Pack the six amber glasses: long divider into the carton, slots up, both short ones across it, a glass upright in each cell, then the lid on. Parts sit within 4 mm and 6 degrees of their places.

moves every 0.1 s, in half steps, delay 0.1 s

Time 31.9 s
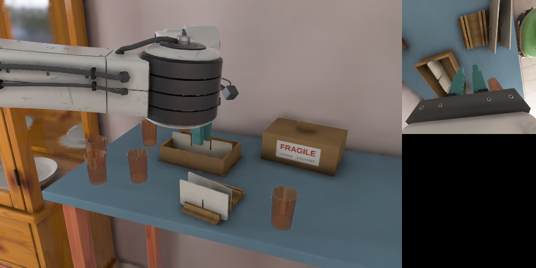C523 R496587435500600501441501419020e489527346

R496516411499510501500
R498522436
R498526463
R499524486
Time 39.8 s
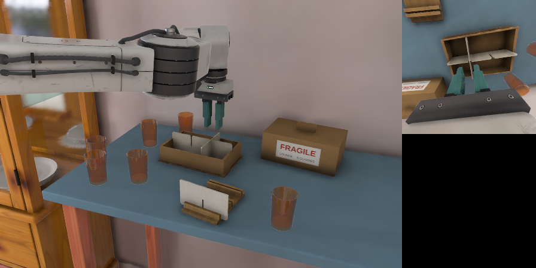C523 R504588468500600500408500538024e484529385

R484496419500442500500e526498411
R484500413499436501500e522494410
R484500413499434501500
R484502413499434501500
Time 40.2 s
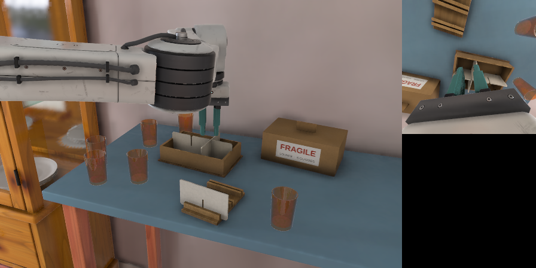C523 R501588453500600500400500501024e488528370

R483500415500434500500
R483500415500434500500e502496413
R485500414499434501500e498492415
R485500414499434501500e494492414
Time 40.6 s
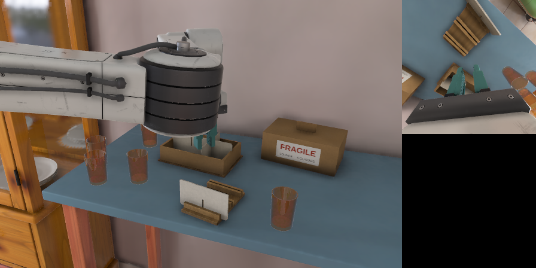C523 R498588435501600501411501454024e490529351

R484502413499436501500
R484504416499442501500
R486508423500452500500
R488516438500470500500
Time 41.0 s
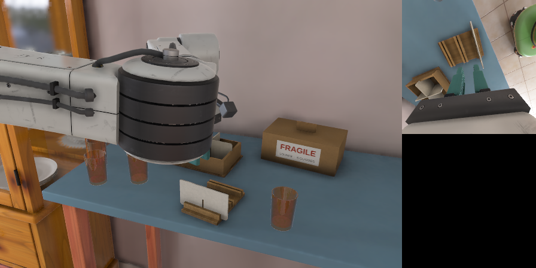C523 R495588417500600500439500421024e487528333

R492522458499486499500
R496520480
R500512494
R500508500
